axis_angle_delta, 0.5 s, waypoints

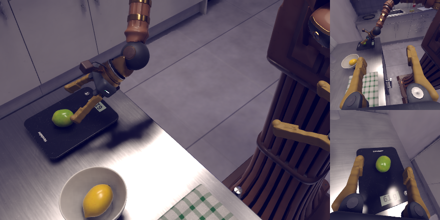R 643 -386 88, 78 -33 -54, -39 -92 -1, 98. L 439 98 328, -7 -95 -32, -99 3 13, 100. Camera 856 233 764, -42 -50 -76, -75 66 -1

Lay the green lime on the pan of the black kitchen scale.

right position: -4.7 1.9 5.8; rotation: -0.80 0.21 -0.56 0.4; gripper: 10.0
left position: 0.1 0.0 0.0; rotation: 0.04 -0.96 0.28 0.1
